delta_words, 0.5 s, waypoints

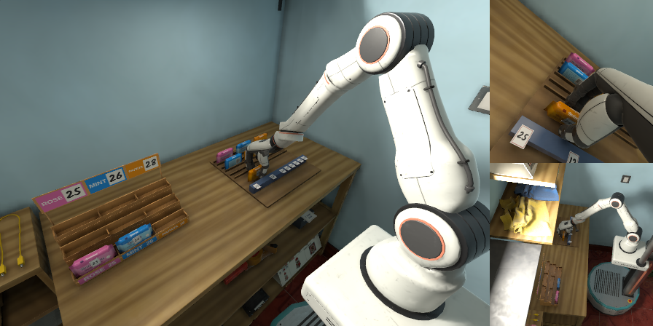R 72 633 810, -1 100 1, -67 -2 74, 26, tips 21 35 177, 34 82 178, 9 83 178, -13 57 86, -30 57 78. Base. Camera 1493, 2 59 81, 100 -4 0

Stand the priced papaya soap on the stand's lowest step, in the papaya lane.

R right 4 up 14 near 4 tipaway 5 tipleft 5 open 4t500505500i500509500m500509500r499501508l500499506 B500500500
